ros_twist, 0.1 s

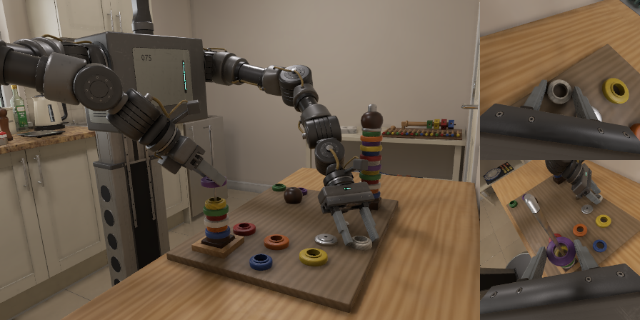R 485 -192 183, 24 68 -69, 94 -34 0, 54. L 745 -18 37, 55 -46 -69, -64 -77 0, 51. Camera 989 -715 379, -61 76 -22, 78 62 -5

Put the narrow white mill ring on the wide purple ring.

right_twist: {linear: {x: 0.000, y: -0.001, z: -0.089}, angular: {x: 0.00, y: 0.00, z: 0.00}}
right_gripper: {position: 0.044}
left_twist: {linear: {x: 0.000, y: 0.000, z: 0.000}, angular: {x: 0.00, y: 0.00, z: 0.00}}
left_gripper: {position: 0.017}
